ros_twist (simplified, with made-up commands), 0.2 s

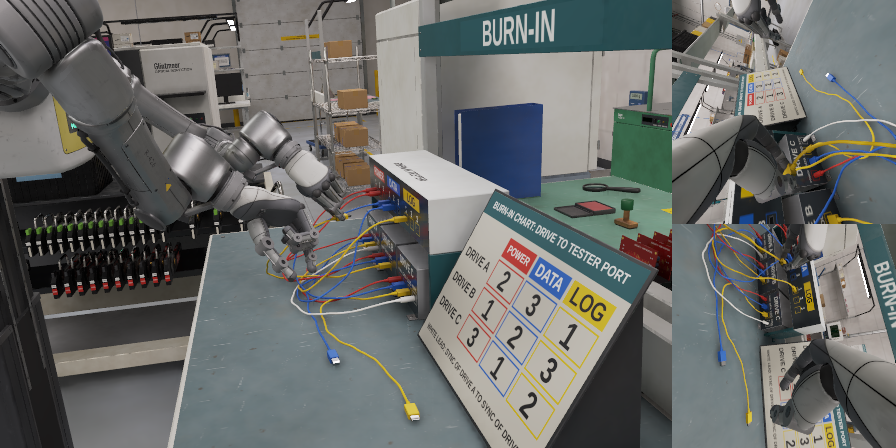R 509 -349 208, 34 -46 -82, 80 60 0, 14, tips 15 29 134, 17 72 135, 7 47 80, -11 43 71. L 618 -20 201, 55 20 -81, -32 95 2, 3, tips 16 -37 134, 17 -64 135, 7 -48 68, -11 -46 60. Base. Camera 458 -1206 523, 12 95 -28, 99 -15 -7

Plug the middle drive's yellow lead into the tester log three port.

right_twist: {linear: {x: 0.000, y: 0.000, z: 0.000}, angular: {x: 0.00, y: 0.00, z: 0.00}}
right_gripper: {position: 0.014}
right_thumb: {thumb_x: 0.000, thumb_y: 0.000, thumb_z: 0.000}
right_index: {index_x: 0.000, index_y: 0.000, index_z: 0.000}
right_middle: {middle_x: 0.000, middle_y: 0.000, middle_z: 0.000}
right_ring: {ring_x: 0.000, ring_y: 0.000, ring_z: 0.000}
left_twist: {linear: {x: 0.123, y: -0.193, z: -0.018}, angular: {x: 0.01, y: 0.01, z: -0.54}}
left_gripper: {position: 0.000}
left_thumb: {thumb_x: 0.000, thumb_y: 0.000, thumb_z: 0.000}
left_index: {index_x: 0.000, index_y: 0.000, index_z: 0.000}
left_middle: {middle_x: 0.000, middle_y: 0.000, middle_z: 0.000}
left_ring: {ring_x: 0.000, ring_y: 0.000, ring_z: 0.000}
cmd_vel: {linear: {x: 0.000, y: 0.000}, angular: {z: 0.00}}
